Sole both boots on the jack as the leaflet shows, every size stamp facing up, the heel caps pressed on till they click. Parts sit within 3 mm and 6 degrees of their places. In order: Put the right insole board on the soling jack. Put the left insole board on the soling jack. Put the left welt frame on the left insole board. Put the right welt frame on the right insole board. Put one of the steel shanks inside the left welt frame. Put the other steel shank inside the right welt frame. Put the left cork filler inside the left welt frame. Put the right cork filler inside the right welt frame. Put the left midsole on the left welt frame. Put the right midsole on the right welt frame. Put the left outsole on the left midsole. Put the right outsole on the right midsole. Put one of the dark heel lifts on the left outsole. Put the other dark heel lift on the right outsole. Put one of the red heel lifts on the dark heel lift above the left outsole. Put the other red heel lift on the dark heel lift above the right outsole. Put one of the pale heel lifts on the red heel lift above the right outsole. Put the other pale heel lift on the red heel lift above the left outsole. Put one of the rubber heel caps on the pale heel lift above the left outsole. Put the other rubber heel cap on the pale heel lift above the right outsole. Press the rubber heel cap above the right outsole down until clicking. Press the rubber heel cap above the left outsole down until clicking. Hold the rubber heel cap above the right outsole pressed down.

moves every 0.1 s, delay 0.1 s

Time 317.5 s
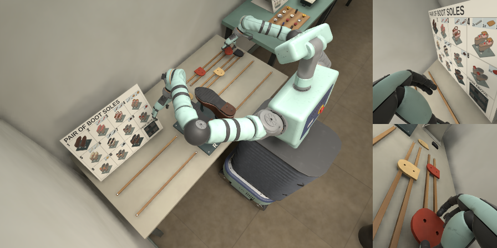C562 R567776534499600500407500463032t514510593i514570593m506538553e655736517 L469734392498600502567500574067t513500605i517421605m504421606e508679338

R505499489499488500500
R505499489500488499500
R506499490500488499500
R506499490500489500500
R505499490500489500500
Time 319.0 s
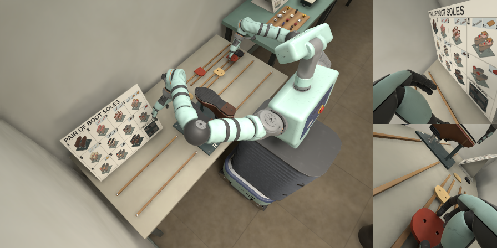C562 R573778522500600500435500424032t514510593i514570593m506538553e654738516 L469734392498600502567500574067t513500605i517421605m504421606e508679338

R501503499
R501508500
R501508500
R500507500501501500500
R500506499
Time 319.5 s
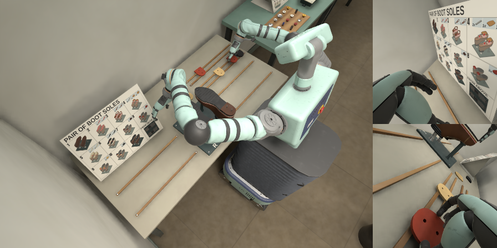C562 R572782523500600500434500425032t514510593i514570593m506538553e653740516 L469734392498600502567500574067t513500605i517421605m504421606e508679338

R501505499500500500500
hold
hold
hold
Rt500510498i501490498
Rt501500500i500499500
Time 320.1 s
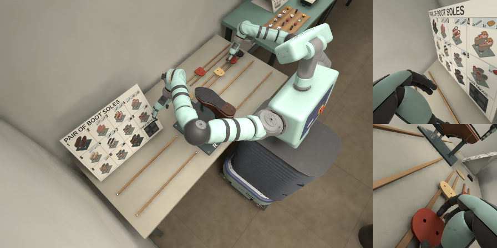C562 R573784523500600500434500425032t514510593i514570593m506538553e653741515 L469734392498600502567500574067t513500605i517421605m504421606e508679338

Rt500499500i500501501
Rt499498500i500502502
Rt499497501i500503504
Rt499493505i500505507m500499504
Ri500504504m500500505
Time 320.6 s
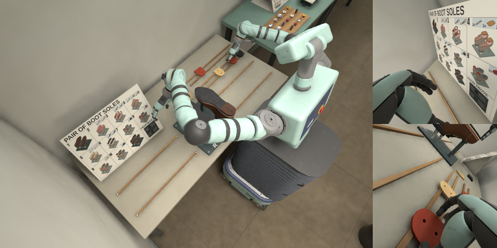C562 R573784523500600500434500425035t513508594i514572595m506538553e653741515 L469734392498600502567500574067t513500605i517421605m504421606e508679338

Rt500497503m500500505
R501496499t500499501i499500499m500500505
R501492499
R501486499m500499503
R500480499
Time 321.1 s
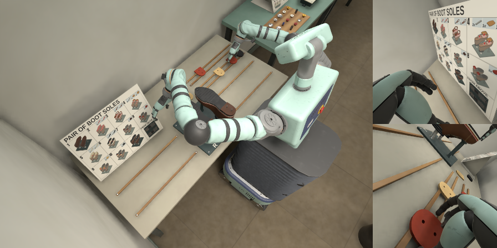C562 R573782523500600500434500425041t513502598i513575599m506537561e654739516 L469734392498600502567500574067t513500605i517421605m504421606e508679338

R500479499
R501483500
R501489500
hold
R501498499
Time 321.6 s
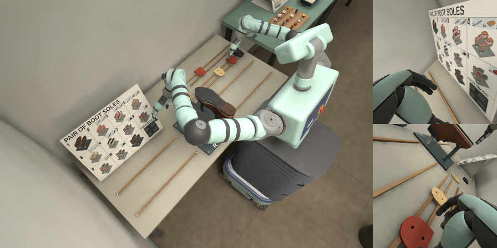C562 R572774523500600500434500425041t513502598i512575599m506537562e654736517 L469734392498600502567500574067t513500605i517421605m504421606e508679338

hold
hold
B498503500
B493511500
B485523500
B478534500
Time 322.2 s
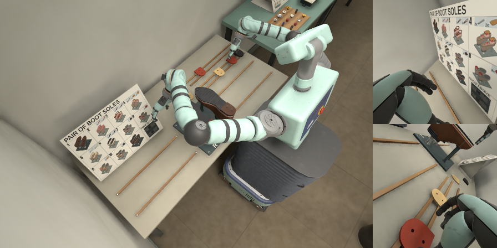C562 R572775518500600499434499425041t513502598i512575599m506537562e653736511 L468734388498600501567500574067t513500605i517421605m504421606e508679331

B472543500
B469547500
B469548500
B471546500
B474540500
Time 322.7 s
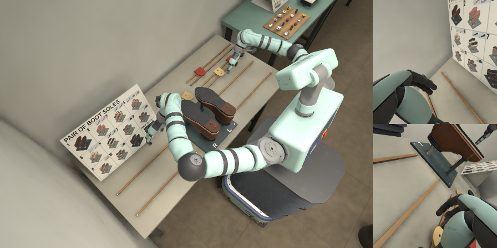C562 R567774487500600500434500425041t513502598i512575599m506537562e648736482 L463734356498600503567499574067t513500605i517421605m504421606e503679302

B480531500
B487520500
B495508500
hold
hold
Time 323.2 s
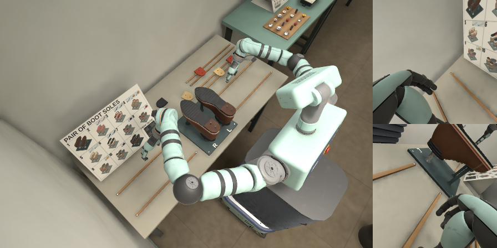C562 R565774475500600500434500425041t513502598i512575599m506537562e646736470 L461734345498600503567499574067t513500605i517421605m504421606e501679292

hold
hold
hold
hold
hold
